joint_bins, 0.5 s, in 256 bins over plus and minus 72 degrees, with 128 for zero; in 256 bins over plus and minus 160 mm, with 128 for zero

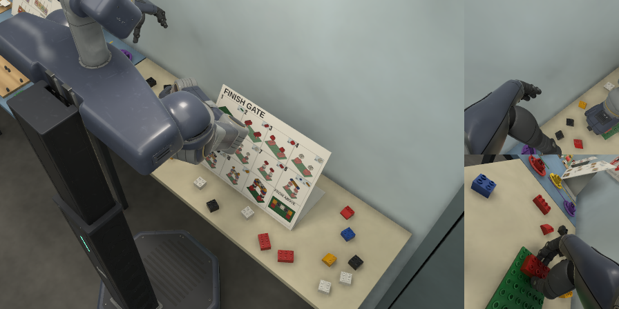R joints -23 45 -69 48 54 -36 -32, 390 244 29, 17 0 -99, -2 100 0, 26, tips 16 27 124, 24 67 125, 6 67 125, -10 43 56, -22 42 51. L joints 80 54 -57 123 59 -98 14, 405 322 344, 0 0 -100, -100 8 0, 96, tips 15 12 123, 21 -106 124, 4 -106 125, -13 -107 122, -28 -104 102. Torso joints 685. Base. Camera -324 -727 1328, 44 41 -80, 68 -73 -1

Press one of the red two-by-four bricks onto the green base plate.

126 127 129 124 130 131 125 29 128 128 128 128 128 128 128 128 128 128 128 128 128 128 128 128 128 128 127 128 128 128 255 128 128 128 128 128 128 128 128 128 128 128 128 128 128 128 128 128 128 128
